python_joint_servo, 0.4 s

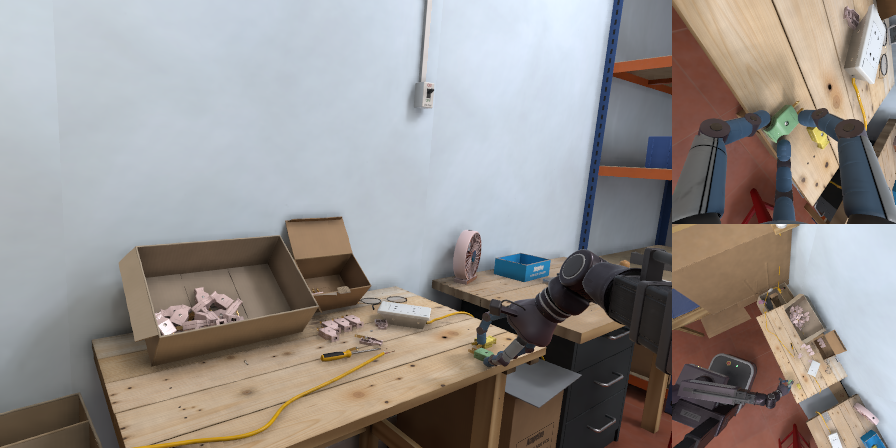R joints 80 40 40 28 -61 13, 261 -611 23, 48 -40 -78, -26 -91 31, 38, tips 0 -27 146, 23 13 146, -23 13 146. Torso joints 284. Camera 438 244 392, 17 -97 -16, -98 -18 5
arm.servo_j([1.394, 0.040, 0.040, 0.481, -1.069, 0.226])
arm.gripper.move(0.038)
arm.move_thumb(0.000, -0.027, 0.146)
arm.move_index(0.023, 0.013, 0.146)
arm.move_middle(-0.023, 0.013, 0.146)
torso.move(0.284)

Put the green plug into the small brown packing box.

arm.servo_j([1.392, 0.041, 0.041, 0.474, -1.078, 0.234])
arm.gripper.move(0.029)
arm.move_thumb(0.000, -0.022, 0.146)
arm.move_index(0.019, 0.011, 0.146)
arm.move_middle(-0.019, 0.011, 0.146)
